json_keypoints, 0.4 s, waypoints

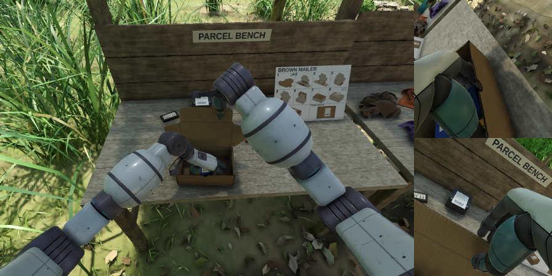R 727 -50 292, 17 0 -99, 99 -2 17, 32, tips 21 31 154, 30 84 155, 6 84 155. L 605 4 22, 11 -1 -99, -7 100 -1, 94, tips 20 1 153, 29 -114 154, 6 -114 154. Base. Head 0 46. Camera 111 0 766, 70 0 -72, 0 -100 0
{"right": {"points": [706.0, -50.3, 410.0, 700.8, -49.8, 287.3, 752.4, -50.8, 296.3], "thumb": [21.2, 31.4, 153.6], "index": [29.9, 84.3, 155.1], "middle": [6.0, 84.2, 154.6]}, "left": {"points": [592.5, 4.7, 141.5, 601.7, 60.7, 21.4, 609.1, -53.2, 23.1], "thumb": [20.2, 0.6, 152.7], "index": [29.2, -113.9, 154.3], "middle": [5.7, -113.9, 154.4]}, "base": [0.0, 0.0, 0.000], "head": [0.000, 0.799]}

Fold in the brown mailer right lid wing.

{"right": {"points": [708.1, -49.7, 410.1, 708.9, -50.1, 288.4, 748.9, -50.7, 295.5], "thumb": [21.2, 37.4, 153.6], "index": [29.9, 77.3, 155.1], "middle": [6.0, 79.2, 154.6]}, "left": {"points": [592.8, 5.2, 127.2, 602.2, 60.2, 7.4, 609.0, -50.3, 8.3], "thumb": [21.1, -2.5, 153.7], "index": [30.1, -113.8, 154.6], "middle": [5.7, -113.3, 155.0]}, "base": [0.1, 0.0, 0.000], "head": [-0.002, 0.799]}
